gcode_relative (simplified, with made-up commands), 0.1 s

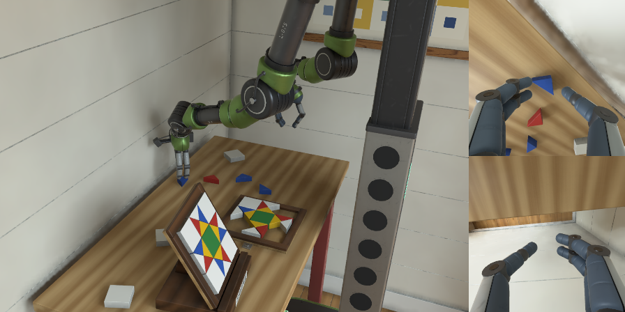R 283 -439 92, 0 0 -100, 100 -1 0, 29, tips 0 -24 146, 12 22 147, -12 23 147. L 516 1 52, 3 -6 -100, 60 -80 7, 46, tips 0 32 145, 12 -31 147, -12 -31 147. Base. Camera -176 1320 846, 32 -84 -45, -93 -37 3

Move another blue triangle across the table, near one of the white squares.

T2 G91 G1 X0.0 Y-0.1 Z-4.3 A0.0 B-0.2 C0.0 S45.6
